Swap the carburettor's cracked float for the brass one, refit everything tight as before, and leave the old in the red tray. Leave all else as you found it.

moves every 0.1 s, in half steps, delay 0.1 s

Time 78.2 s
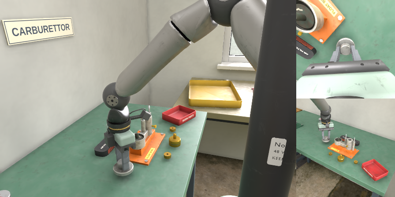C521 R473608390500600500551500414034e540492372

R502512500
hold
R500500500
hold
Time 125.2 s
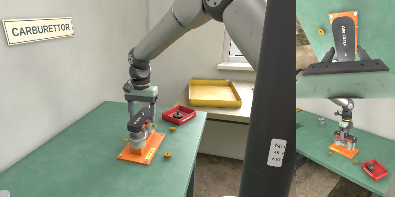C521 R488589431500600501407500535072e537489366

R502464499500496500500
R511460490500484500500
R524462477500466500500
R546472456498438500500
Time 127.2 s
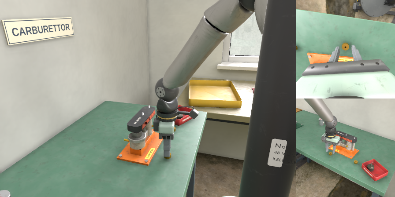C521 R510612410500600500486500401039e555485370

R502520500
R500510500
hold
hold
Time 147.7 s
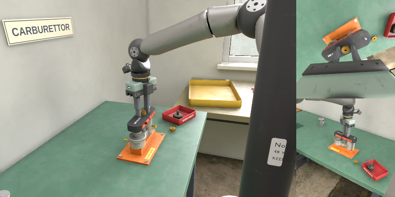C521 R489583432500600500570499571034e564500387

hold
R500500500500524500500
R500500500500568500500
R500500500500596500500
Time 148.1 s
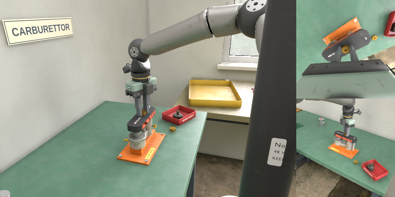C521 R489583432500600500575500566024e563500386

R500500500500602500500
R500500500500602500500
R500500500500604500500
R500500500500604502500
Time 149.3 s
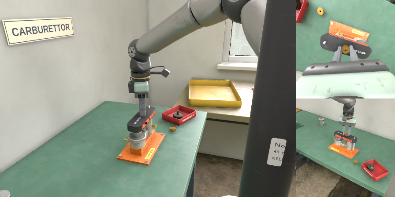C521 R489583432500600500493500400024e549490374

R502500500502604500500
R502500500502604500500
R502500499500604500500
R502500499500604500500
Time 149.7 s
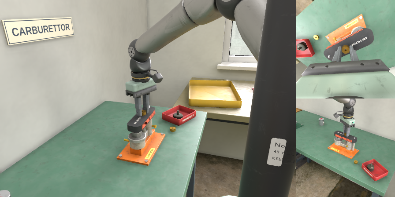C521 R489583432500600500423500436024e544489370

R502500499500604500500
R500500498500604500500
R500500498500602500500
R500500498500602500500
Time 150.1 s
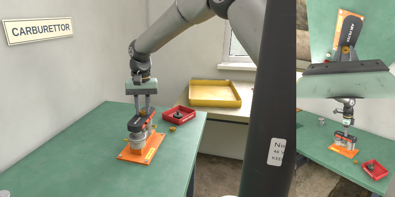C521 R489583432500600500401500511024e539488366

R500500498500604500500
R500500500500590500500
R500500500500460500500
hold
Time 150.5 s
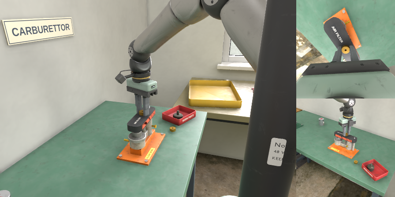C521 R489583432500600500428500570024e535488363

hold
hold
hold
R502500500500524500500
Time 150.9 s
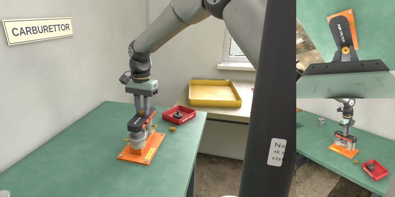C521 R489583432500600500414500551024e537488364

R502500500500552500500
R502500500500568500500
R502500500500566500500
R502500500500542500500
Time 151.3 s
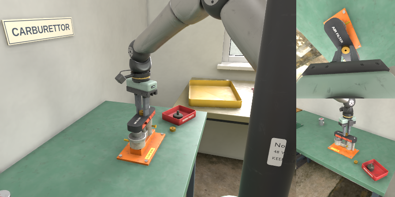C521 R489583432500600500432500574025e535488363

R500500500500518500500
hold
R500500500
hold
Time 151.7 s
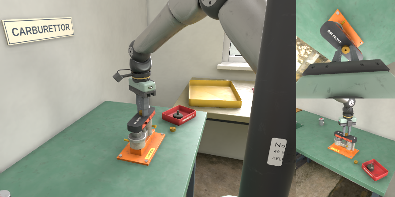C521 R489583432500600500446500584025e534488363

hold
R500500500500504500514
hold
hold
hold
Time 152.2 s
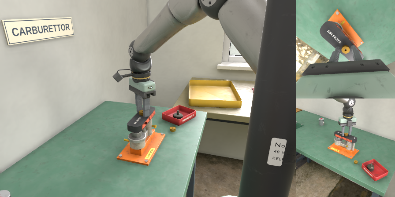C521 R489583432500600500447500585039e534488362

R500492500500488500500
R500478500500464500500
R507468506500438500500
R521470516500412498500
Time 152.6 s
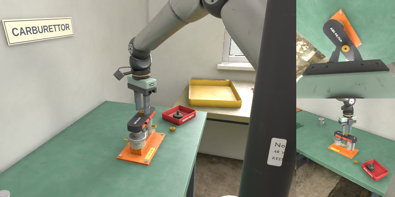C521 R489580432500600500432500573039e535487362

R539478533500396498500
R556486549498392500500
R568500558498392500500
R572516559500392500500
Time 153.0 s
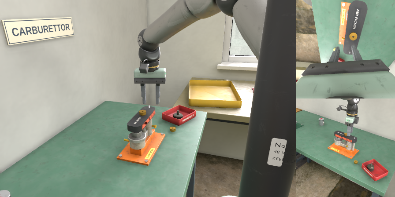C521 R499576441500600500400500504039e543487367

R566532556500392500500
R559550552500392500500
R550566546500390500500
R541578535500390500500
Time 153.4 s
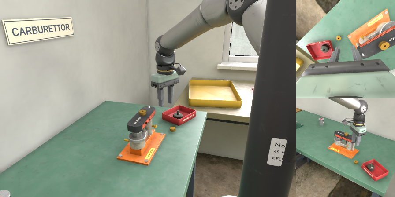C521 R513585453500600500430500428039e554493378

R529584524500392500500
R516586516502392500500
R510574509502404500500
R505556503500426500500
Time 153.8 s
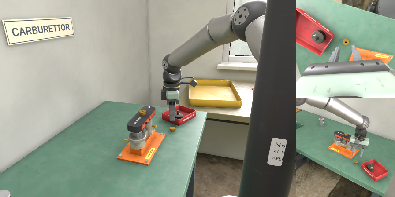C521 R519603458500600500505500400039e561503388

R500532500500454500500
R500512500500480500500
hold
R500500500
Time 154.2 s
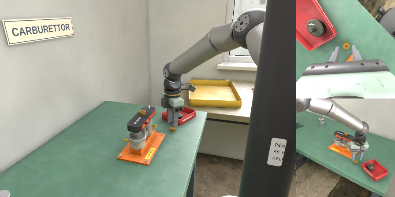C521 R519609458500600500534500406039e564508392

hold
R500510498
R501526496
R501534496
R500526498
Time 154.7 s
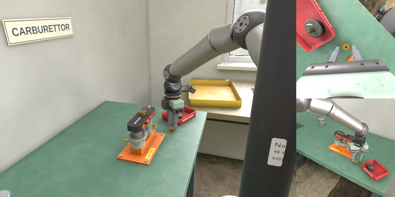C521 R519612458500600500534500406039e563509392

R500516500
hold
hold
R500498500500500500461
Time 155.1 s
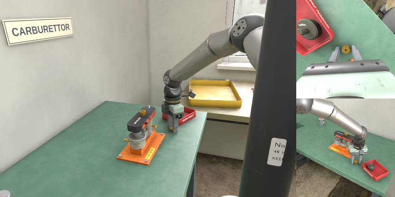C521 R519616457500600500534500406039e563511393

hold
hold
hold
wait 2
R500482500500480500500
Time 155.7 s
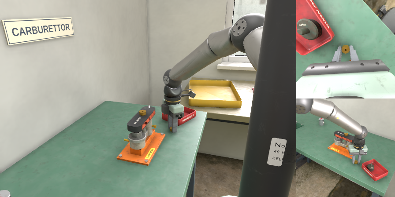C521 R519616457500600500534500406025e563511393

R500460500500458500500
R496436499502434500500
R491420496500416500500
R482412491500408500500
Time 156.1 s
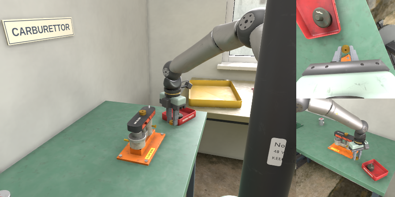C521 R519605457500600500568500426025e566507392

R472414489500406500500
R458416485500406498500
R447424481500408498500
R436436476500408500500
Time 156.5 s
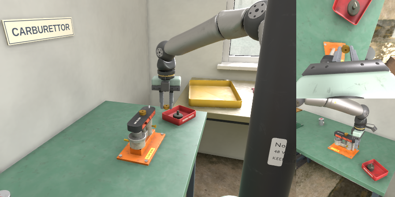C521 R511586454500600501599500490025e568502389

R432450475498408500500
R438472476498416500500
R449492481500428500500
R472508489500456500500
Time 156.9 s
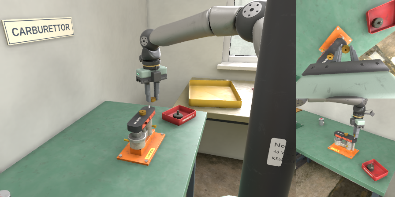C521 R497577449501600500585499553025e564503389

R489516495500482502500
R498512500
hold
hold
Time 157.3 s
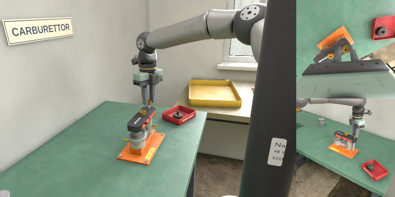C521 R495579448500600500576500565025e563505390

hold
hold
R500504500
R502510500
R502512500
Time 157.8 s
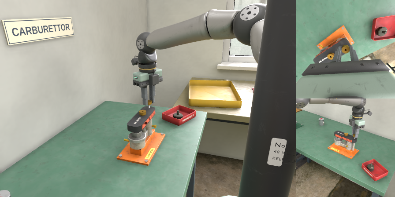C521 R495580448500600500576500565025e562505390

R500512500
R500510500
R500510500
R500506500
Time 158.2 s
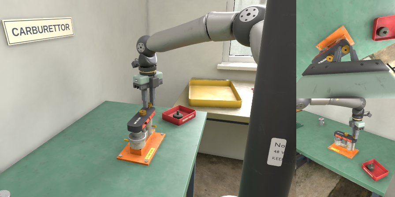C521 R495582448500600500576500565025e563506390

hold
hold
R500504500500544500500
R500504500500588500500
R500504500500604500500
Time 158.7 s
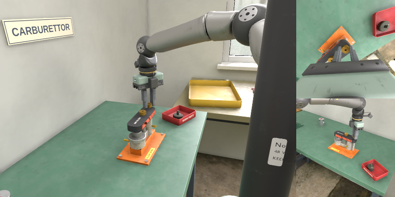C521 R495582448500600500589500546025e562505390

R500504500500604500500
R500504500500604500500
R500504500500606500500
R500504500500606500500
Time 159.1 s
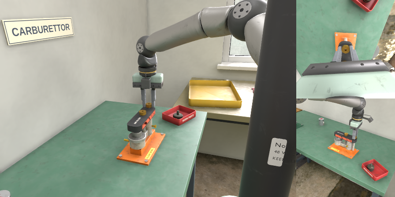C521 R495583448500600500595500469025e558502387

R500504500500606500500
R502504500500606500500
R502504500500604500500
R502504500500604500500
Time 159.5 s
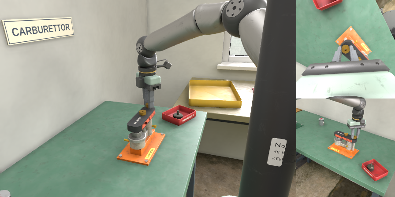C521 R495583448500600500543500410025e553499384

R502504500500606500500
R502504500500606500500
R502504500500606500500
R502504499500606500500
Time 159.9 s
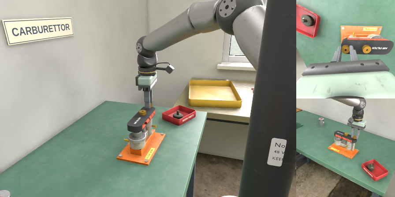C521 R495583448500600500466500406025e549497380

R502504499500606500500
R502504499500606500500
R500504498500604500500
R500504498500604500500
